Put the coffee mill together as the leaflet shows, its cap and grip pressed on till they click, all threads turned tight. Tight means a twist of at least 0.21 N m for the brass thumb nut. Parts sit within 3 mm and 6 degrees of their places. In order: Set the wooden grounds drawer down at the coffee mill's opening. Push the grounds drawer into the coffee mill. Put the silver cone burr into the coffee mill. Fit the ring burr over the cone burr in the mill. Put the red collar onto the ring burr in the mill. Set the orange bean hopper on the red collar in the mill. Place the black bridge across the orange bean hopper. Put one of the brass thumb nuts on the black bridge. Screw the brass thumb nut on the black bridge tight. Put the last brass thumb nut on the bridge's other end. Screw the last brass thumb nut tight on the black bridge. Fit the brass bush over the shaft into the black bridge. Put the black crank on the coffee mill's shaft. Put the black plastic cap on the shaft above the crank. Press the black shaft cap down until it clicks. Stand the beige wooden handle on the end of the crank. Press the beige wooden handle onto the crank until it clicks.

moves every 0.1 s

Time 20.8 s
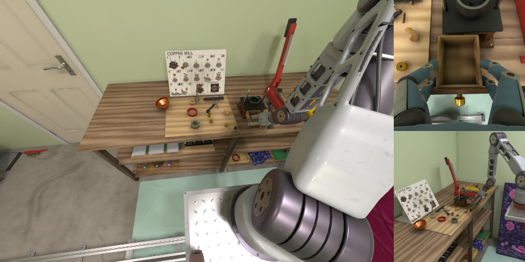C554 R592648377495581558600500509076t518453647i518546647m482546647r482453647e586502327 E494554

R526526499
R513515499t500513499i500479498m500479498r500523498
hold
hold
Ri500478498m500478498
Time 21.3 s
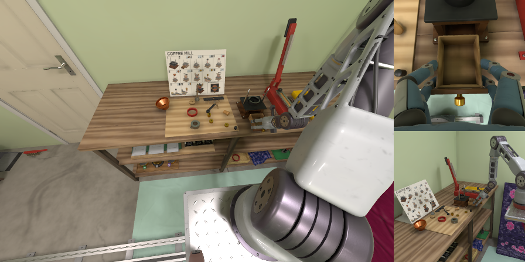C554 R597653377495581558600500509076t518453647i518546647m482546647r482453647e594509329 E494554

R500500500500499500500
hold
R500500502
R501500504
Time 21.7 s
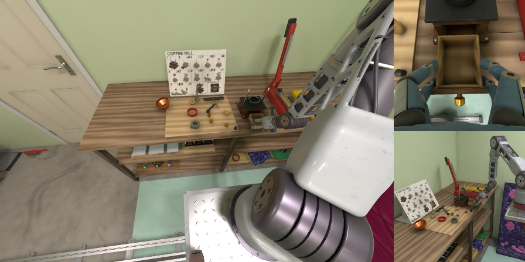C554 R597653377494581558600500510076t518453647i518546647m482546647r482453647e594509329 E494554

R501501505
R502501505
R501501506
R502501506
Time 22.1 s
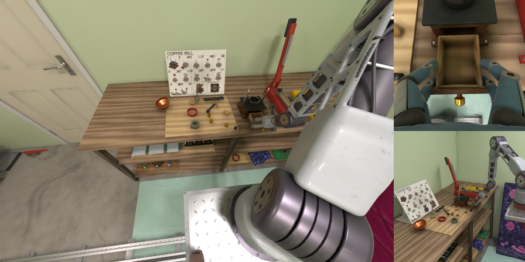C554 R598654379494581558600500510076t518453647i518546647m482546647r482453647e594510329 E494554

R501501506500499500500
R501501505
R500501505
R500502506
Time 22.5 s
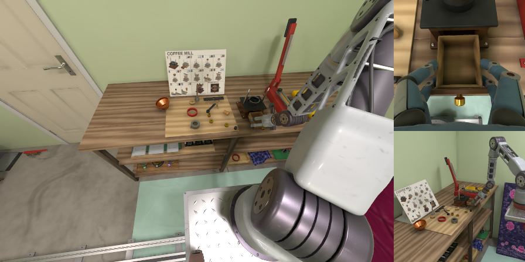C554 R598655382494581558599500511076t518453647i518546647m482546647r482453647e594511330 E494554

R499502506
R499501506
R499500506
R500499506
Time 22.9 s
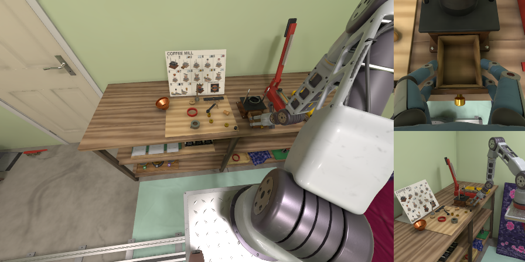C554 R598655384494581558599500511076t518453647i518546647m482546647r482453647e593512331 E494554

R500499506
R499499508
R500500500500500500500
hold
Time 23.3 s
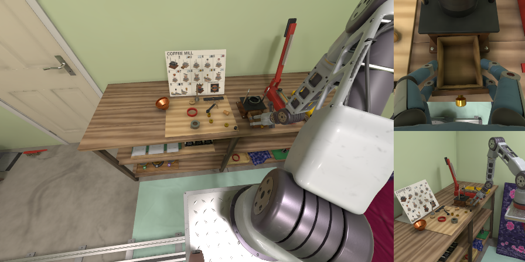C554 R598655384493581558599500511076t518453647i518546647m482547647r482454647e593512331 E494554

hold
hold
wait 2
R500501505t500514499m500476497r500522497
R501502510
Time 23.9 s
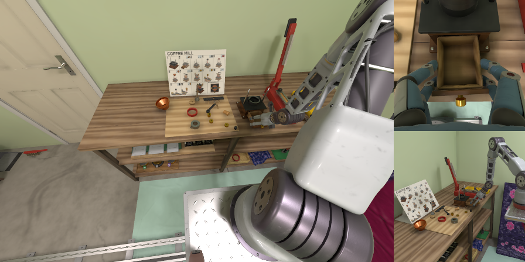C554 R598655385493581558599500511076t518453647i518546647m482547647r482454647e592512332 E494554

R502502514
R503503515500500499500
R501502507i500479498m500476498r500519498
R500500499t501514499i500480498m500476498r500520498
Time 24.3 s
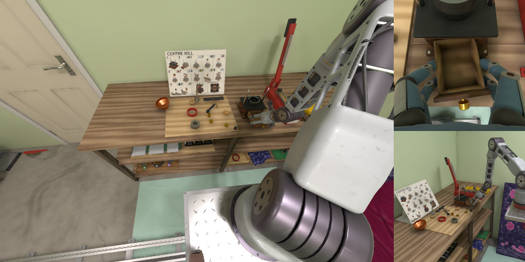C554 R599656387493582557599500512077t518452646i518545647m482548646r482455647e592513332 E494554

R500500498
R500500499t500514500m500478499r500520499
hold
hold
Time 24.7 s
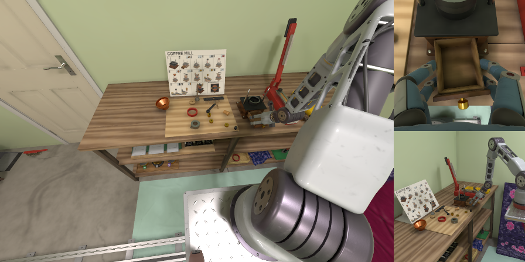C554 R599656387494582557599500511077t518451647i518544647m482548647r482454647e592512332 E494554

R500500499t500519499i500476497m500473497r500527496
R500499497t500521498i500473496m500470496r500530495
R499499495i500472496m500469496
R499498494i500473496m500470496
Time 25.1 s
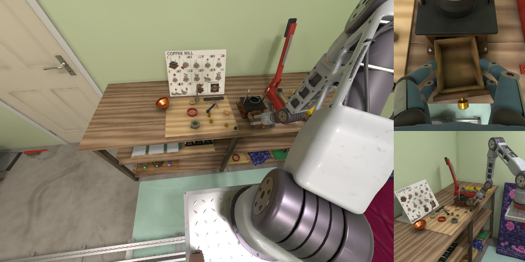C554 R599655385494582557599499511076t518451647i518544647m482547646r482455647e592512332 E494554

R499498494500501501500i500474496r500528495
R500498494t501519498i500475496m500472497r500527496
R500499495
R500498494i500476497m500473497r500526496
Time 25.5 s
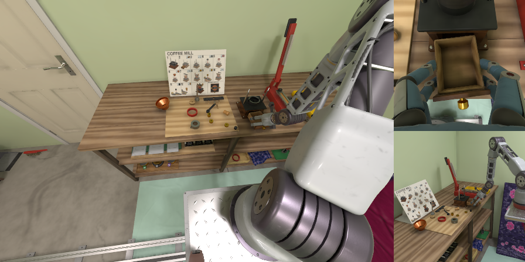C554 R599655383494582558599500510077t518451647i518544647m482547646r482455647e593511331 E494554

R499498494t500518499i500477497r500525497
R499498494t500517499m500474498
R499499497501500500500m500475498r500524497
R500500501
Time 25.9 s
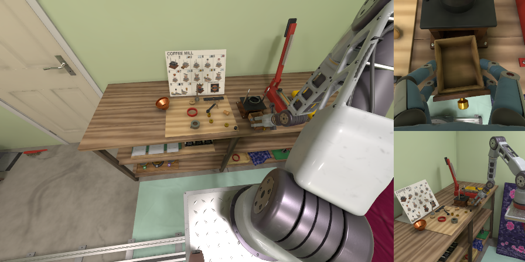C554 R599654381494581558599500510077t518451647i518544647m482547647r482455647e593510330 E494554

R500502504
R499502506
R499501506
R499500506
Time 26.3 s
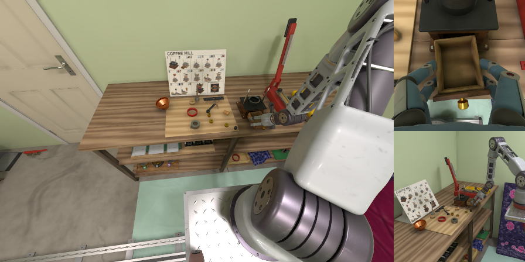C554 R598655383494581558599500510077t518451647i518544647m482547647r482455647e593511331 E494554

R500500506m501474498r501525497
R500500506
R500500506
R500500508
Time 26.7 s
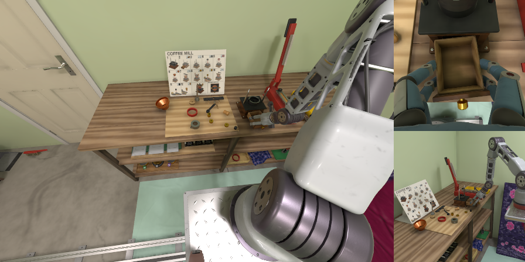C554 R598655385494581558600501510077t518451647i518544647m482547647r482454647e592512332 E494554

R500500500500500500500
Ri501477497m501476497r501527496
hold
hold
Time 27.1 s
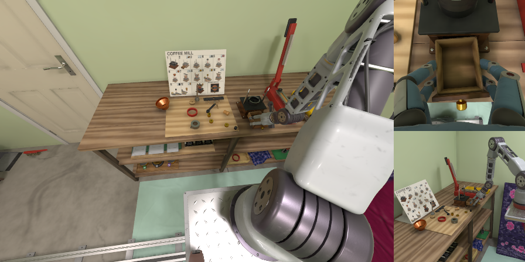C554 R598655385494581558600500510076t518452647i518544647m482546647r482454647e592512332 E494554

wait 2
R501499499
R500497493500501500500
R498496486501501500500t500517499i501477497m501476498r501526496
R498495483501501500500
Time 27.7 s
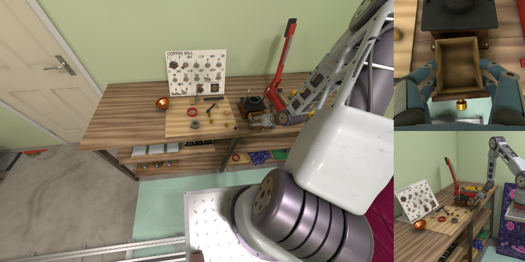C554 R598654381494581559600500509076t518452647i518544647m482546647r482454647e593510330 E494554

R500496484
R500497489
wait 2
Ri501477497m501476497r501526496
Ri501477497m501476497r501526496
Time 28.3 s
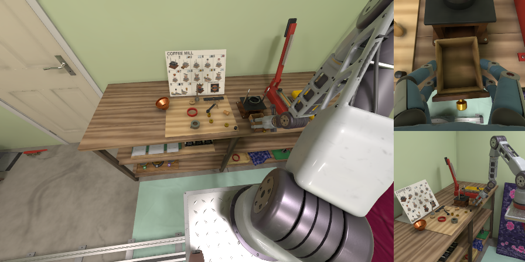C554 R598653377495581559600500509076t518452647i518544647m482546647r482454647e594509329 E494554

R501501502499501500500i501477497m501476497r501526496
R501502505498501500500i501477497m501476497r501526496
R500502506498501500500i501477497m501476497r501526496
R499501506497501499500i501477498m501476498r501526497
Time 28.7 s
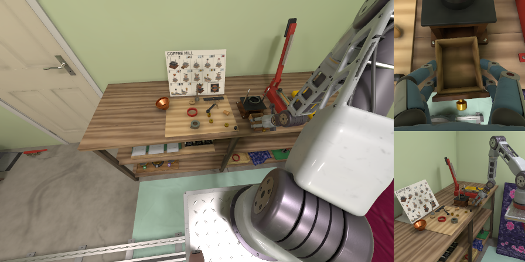C554 R598654379495582557600500507076t518452647i518544647m482546647r482454647e593509329 E494554

R500501506497502499500i501477498m501476498r501526497
R501501506i501476497m501476497r501526496
R501502505498501499500i501475497m501475497r501527496
R500502506497501499500t500518499i501474497m501474497r501528496
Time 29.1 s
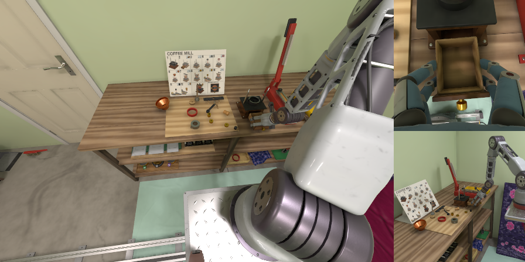C554 R598654381498584554600499505076t518452647i518545647m482547647r482454647e591509331 E494554

R499501506i501474497m501474497r501527496
R500501506499501500500i502475497m502474497r502527496
R499502505i502475497m502474497r502527496
R499502506i502475497m502474497r502527496
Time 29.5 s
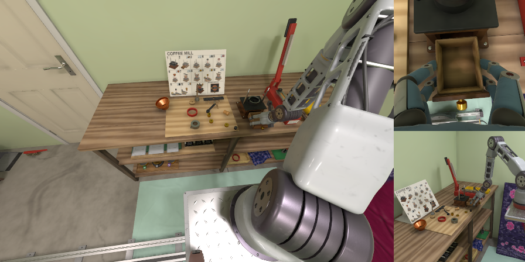C554 R598655384498585553600499504076t518452647i518545647m482547647r482454647e589510332 E494554

R499501506t500517499i502475497m502474497r502527496
R500501506i502475497m502474497r502527496
R500501506i502475497m502474497r502527496
R499501506i502475497m502474497r502527496
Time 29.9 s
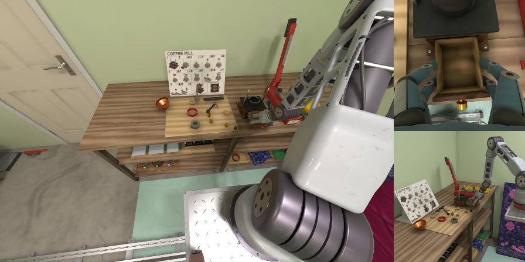C554 R598655386498585553600499504076t518452647i518545647m482547647r482454647e588510333 E494554

R499500507i502475497m502474497r502527496
R499500508i502475497m502474497r502527496
R500500499i502475497m502474497r502526496
Ri502475497m502473497r502526497
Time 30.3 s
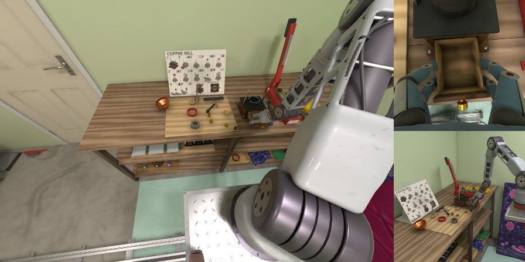C554 R598655386498585553600499505076t518452647i518545647m482547647r482455647e589510333 E494554

Ri502475497m502473497r502526497
Ri502475497m502474497r502526497
Ri502475497m502474497r502526496
Ri502475497m502474497r502526496
R500501503499501500500i502475497m502474497r502526496
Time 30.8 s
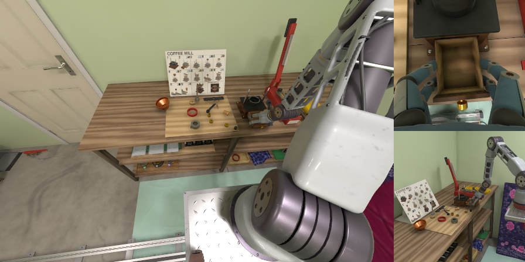C554 R598655386498585553600499504076t518452647i518545647m482547647r482454647e588510333 E494554

R500503509497501499500i502475497m502474497r502526496
R501505514496502499500i502475497m502474497r502526497
R501507519496503499500i502475497m502474497r502525497
R501506515497503499500
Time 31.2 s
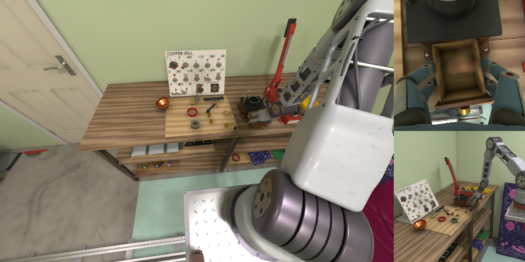C554 R598657390500588548600499503077t517451647i518544647m482548647r482455647e586511335 E494554

R502503506498503499500m500472497
R502501500
Rt501520498i500475496m500470496r500526496
R502501501i500474496m500469496r500527496
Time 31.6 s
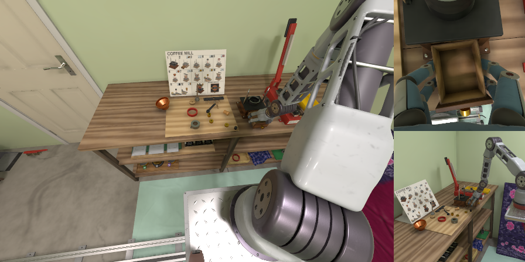C554 R598657389501588547600498502077t518451647i518544647m482548647r482455647e586511335 E494554

hold
hold
R500499498499502499500t501519499i500475497m500471497r500526497
R500498494498503499500
R499498492498504500500t500518499i500476497m500472497r500525497
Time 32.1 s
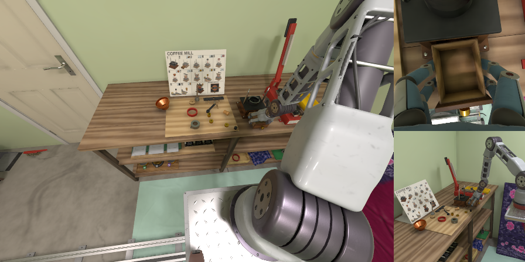C554 R598657387503589545600498499077t518451647i518544647m482548647r482455647e585511335 E494554

R500498493498504500500
R500498496
R500499498
hold
hold
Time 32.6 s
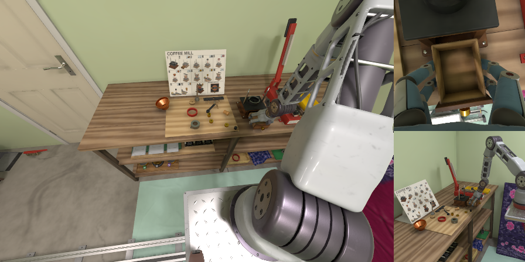C554 R598656386504590544600498496077t518451647i518544647m482548647r482455647e584509334 E494554

Rt500519499r500526497
R500500502
R499501505
R499501506499500499500
R499501506
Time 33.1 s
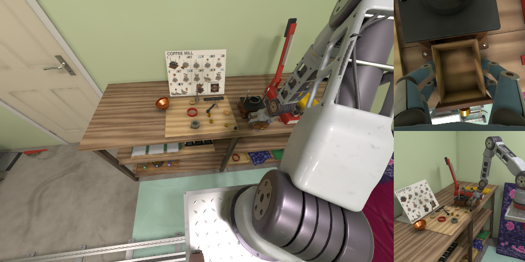C554 R598657387504590544600497496077t518451647i518544647m482548647r482455647e584510335 E494554

R499500506i501475496r501526496
R500500507
R500500506
R500500506
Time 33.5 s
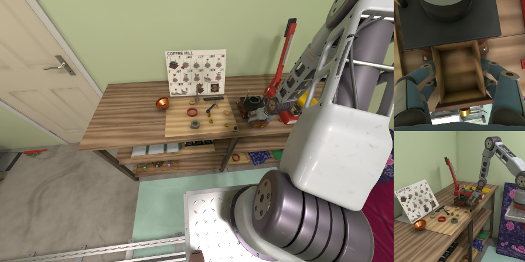C554 R598657390504590543600497496077t518451647i518544647m482548647r482455647e583510336 E494554

R499500506
R499500507
R500500506
R500500506
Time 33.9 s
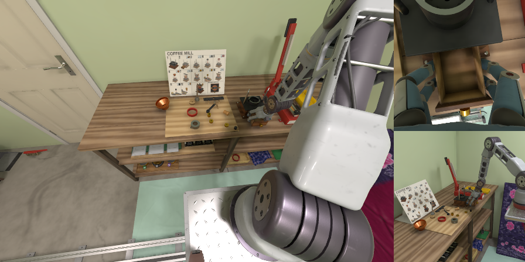C554 R597657392504590543600497496077t518451647i518544647m482548647r482455647e582511336 E494554

R500500506
R499500507
R499500505
hold
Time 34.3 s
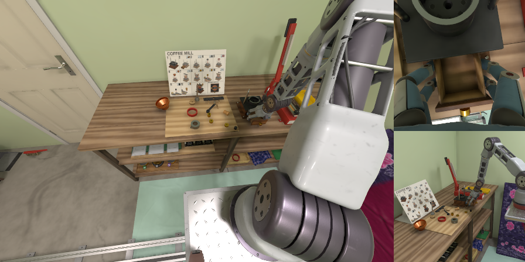C554 R597656395504590543600497496077t518451647i518544647m482548647r482455647e582512337 E494554

hold
hold
R500500499i501476497m501472497r501526497
R500501498t500514499i501482498m501479498r501520498
Rt500505500i500494500m500493500r500507500
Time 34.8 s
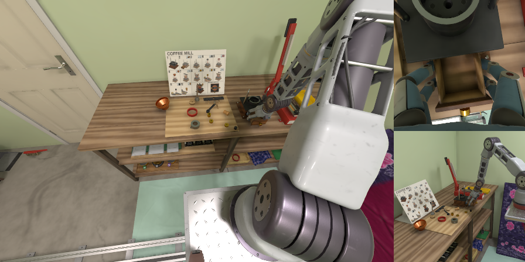C554 R597657395504590544600497496077t518451646i518544647m482548647r482455647e582512337 E494554

R500500499500500500500t500499500i500501500m500501500r500499500
hold
Rt500499500r500499500
Ri500501500m500501500
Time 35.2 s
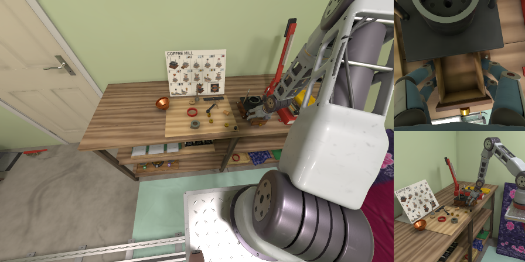C554 R597657394504590544600497496081t518449646i518546647m482550647r482453647e582512337 E494554

Rt500497500i500502500m500503500r500498500
Rt500494500i500509500m500507500r500492500
Rt500495500m500505500
Rt501499500m500502500
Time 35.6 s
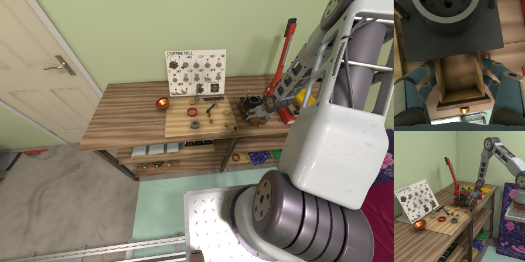C554 R597657394504590544600497496094t518444647i518554647m482555647r482446647e582511337 E494554

hold
hold
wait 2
R501489497
R501477492501499500500t500505500r500500499
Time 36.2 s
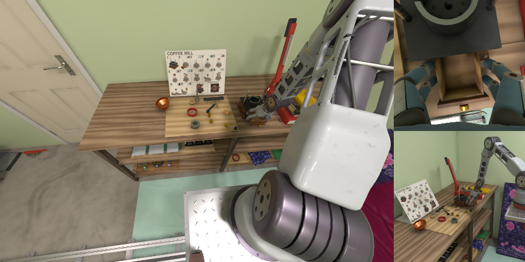C554 R597654393504590544600497496094t519445646i518555647m482555647r482445647e581510336 E494554

R502471483504497501500t500508500i500496499m500496499r500504499
R503476475507495503500t500511500i500493499m500492500r500507500
R504486468512493504500t500509500i500490500m500490500r500510500
R503497465515492504500i500495500m500494500r500506500
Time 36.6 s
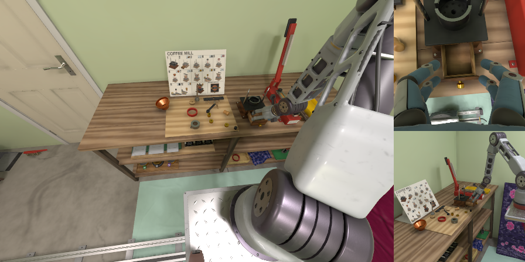C554 R598645383498584555600500504074t519457647i518547647m482547647r482453646e586502327 E494554

R503505464517494503500t500503500i500495500m500495500r500505500
R503509466517496501500i500495500m500495500r500505500
R502523479512498500500t500498500
R501534495506499500500t500501500
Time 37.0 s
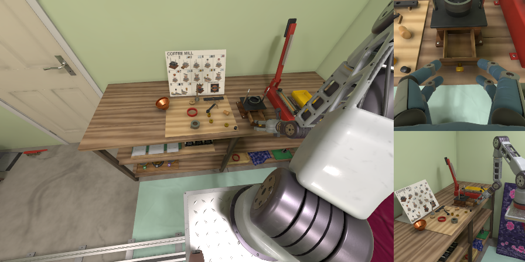C554 R599652372493571570600500509068t519458647i518542647m482542647r482458646e600510325 E494554

R499529513t500505500i500493500m500493500r500506500
R498514524t500501500i500499500m500499500r500501500
R496504528
R497502525500500500500
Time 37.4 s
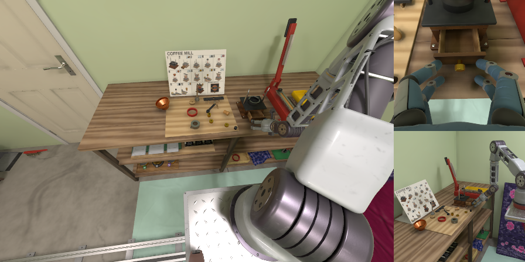C554 R598657381493571570600500510065t519459647i518540647m482540647r482460646e600519331 E494554

R498500522
R498500523
R498500523
R498500521
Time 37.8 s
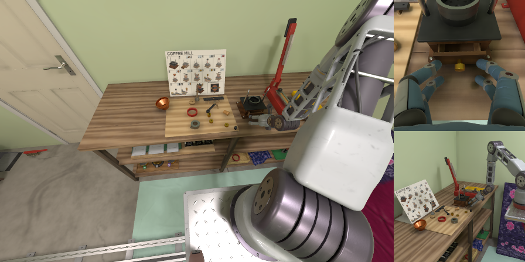C554 R597657391493571570600500510066t519459647i518541647m482540647r482460646e596520335 E494554

R499499513
R499499505
hold
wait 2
R500500501
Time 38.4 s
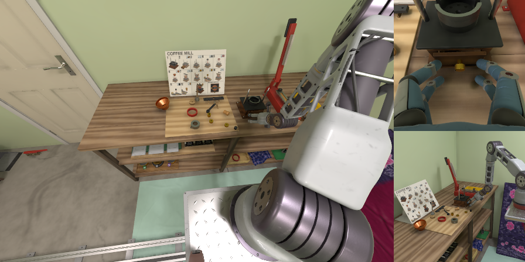C554 R597657393493571570600500510066t519459647i518541647m482540647r482460646e594520336 E494554

R500500503
R500500505
R499500506
R499500506
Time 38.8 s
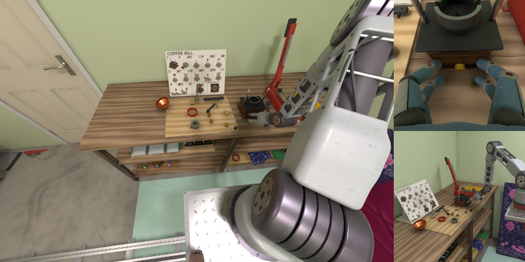C554 R597657395493571570600500510066t519459647i518541646m482540647r482460646e593520336 E494554

R500500500
hold
hold
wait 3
R501497494
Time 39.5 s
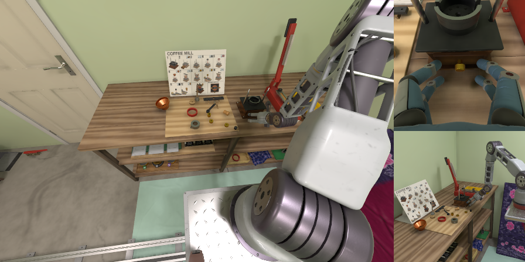C554 R597657394493571570600500510066t519459646i518541646m482540647r482460646e593520336 E494554

R501493488
R502491485
R501492487
R501495491
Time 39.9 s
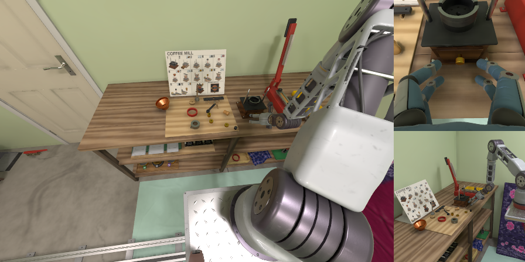C554 R597654389493571570600500510066t519459646i518541647m482540647r482460646e595516333 E494554

hold
R500500499
hold
Rm500501500
Rt500495501i500505501m500505501r500495501
Rt500485503i500515503m500516503r500484503
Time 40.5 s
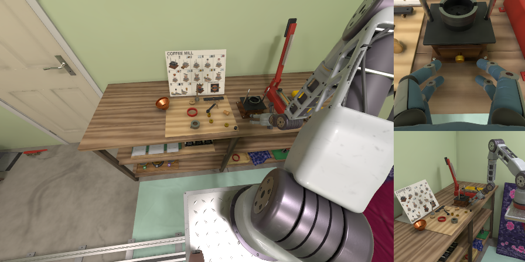C554 R597653388493571570600500510068t519458647i518542647m482542647r482458647e595516333 E494554

Rt500475501i500526501m500526501r500474501
Rt500478500i500526499m500527499r500473499
Rt500483497i500518497m500518497
Rt500491498
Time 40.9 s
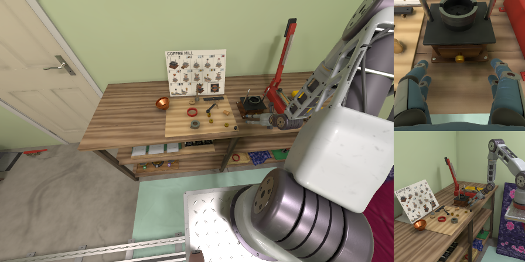C554 R597653388493571570600500510125t519430648i518571648m482571648r482428648e595516333 E494554

Rr500498499
hold
R498499500t500506500i500498500m500498500r500501500
R489495499502499500500t500511500i500494500m500494500r500505500
